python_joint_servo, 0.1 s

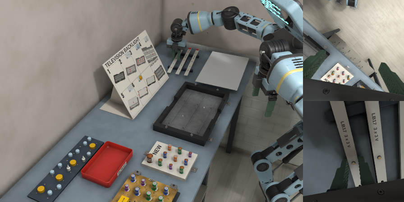R joints 124 66 -119 50 -72 72 94, 495 -676 25, -1 -1 -100, -91 41 1, 21. L joints 146 51 -78 127 124 -103 83, 341 200 316, -1 -2 -100, -2 100 -2, 110. Torso joints 357. Base. Camera 831 1127 1025, -8 -81 -59, -100 10 1
right.servo_j([2.160, 1.157, -2.079, 0.866, -1.257, 1.252, 1.645])
right.gripper.move(0.021)
left.servo_j([2.551, 0.894, -1.368, 2.224, 2.161, -1.793, 1.452])
left.gripper.move(0.110)
torso.move(0.357)
base.move(0.000, 0.000, 0.000)

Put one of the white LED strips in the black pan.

right.servo_j([2.161, 1.157, -2.079, 0.866, -1.257, 1.252, 1.646])
right.gripper.move(0.000)
